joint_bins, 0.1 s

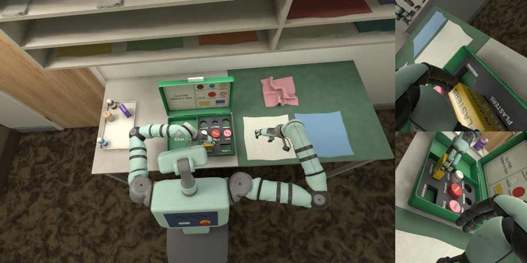R joints 117 134 -84 122 164 -89 -24, 367 -380 181, 0 0 -100, 46 89 0, 48, tips 13 9 104, 18 69 106, 3 70 105. L joints 95 34 -56 119 104 -83 36, 388 -89 87, 0 0 -100, 0 100 0, 69, tips 13 -1 104, 18 -82 105, 4 -83 105. Torso joints 102. Base. Camera -11 -97 1209, 40 5 -92, -4 -100 -7

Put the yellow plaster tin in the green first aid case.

128 128 128 128 128 128 128 153 128 128 128 128 128 128 128 128 128 127 128 128 128 127 128 128 172 128 128 128 128 128 128 128 128 128 128 128 128 128
